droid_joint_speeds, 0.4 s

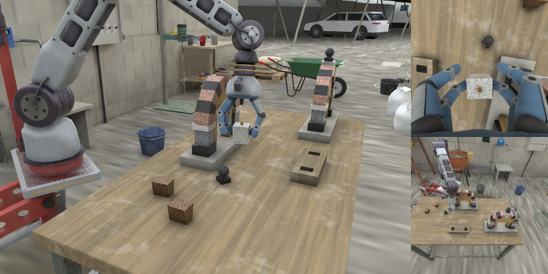R joints 36 29 94 -13 61 -159, 731 -374 123, -15 -13 -98, -64 77 0, 66, tips 18 -41 146, 18 41 146, -18 28 146, -18 -28 146. Torso joints 346. Base. Camera 174 -1028 423, 52 78 -35, 83 -56 0

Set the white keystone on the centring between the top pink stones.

[-0.05, -0.20, -0.41, 0.06, 0.65, 0.08, 0.48, 0.000, 0.000, 0.000, 0.000, 0.000, 0.000, 0.000, 0.000, 0.000, 0.000, 0.000, 0.000, 0.000, 0.000, 0.000, 0.000]
